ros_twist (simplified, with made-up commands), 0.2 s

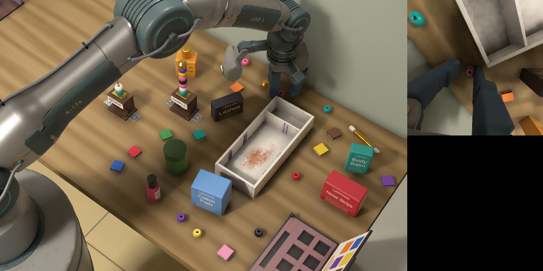R 730 -140 15, 0 0 -100, -77 64 0, 31. Base. Camera -119 -652 1176, 44 39 -81, 66 -75 0

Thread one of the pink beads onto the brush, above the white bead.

twist: {linear: {x: 0.003, y: -0.001, z: -0.013}, angular: {x: 0.00, y: 0.00, z: 0.00}}
gripper: {position: 0.031}
cmd_vel: {linear: {x: 0.000, y: 0.000}, angular: {z: 0.00}}
